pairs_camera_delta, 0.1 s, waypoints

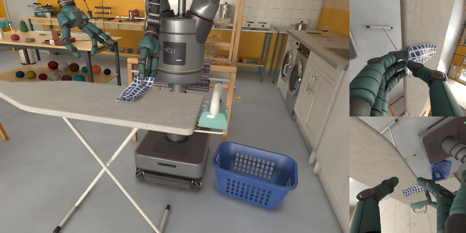R -494 -358 1302, 29 93 24, 68 -37 63, 60, tips 0 -46 232, 37 164 207, 0 43 235, -37 164 207. L -172 -217 1299, -16 97 -19, -17 -22 -96, 0, tips 0 11 229, 37 -13 234, 0 -17 233, -37 -12 234. Camera 1340, 3 -89 -46

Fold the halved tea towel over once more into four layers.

R: position x=-1 y=+1 z=+0 rotation rx=+0.0 ry=+0.0 rz=+0.1 grip=-1 thumb thumb_x=+0 thumb_y=+1 thumb_z=+1 index index_x=+0 index_y=+0 index_z=+0 middle middle_x=+0 middle_y=+0 middle_z=+0 ring ring_x=+0 ring_y=+0 ring_z=+0 | L: position x=+1 y=-7 z=-1 rotation rx=+2.3 ry=+0.3 rz=-0.3 grip=-1 thumb thumb_x=+0 thumb_y=-10 thumb_z=-4 index index_x=+0 index_y=+0 index_z=+0 middle middle_x=+0 middle_y=+13 middle_z=-5 ring ring_x=+0 ring_y=+0 ring_z=+0
